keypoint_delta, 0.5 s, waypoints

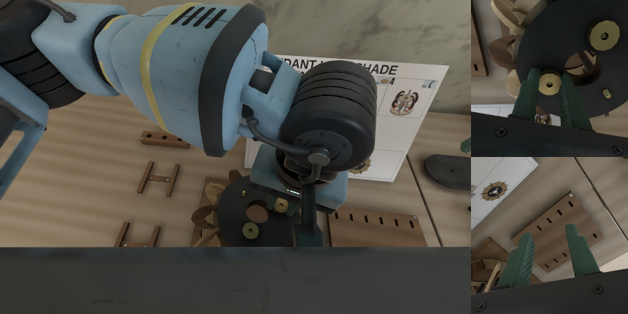R 417 283 196, -1 100 0, 83 1 -55, 36. L 77 338 123, -1 100 -1, -94 0 35, 22. Base. Head 0 57. Camera 531, 0 84 54, 100 0 0

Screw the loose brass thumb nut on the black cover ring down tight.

R500500500 L499500501539500504464500493 B500500500
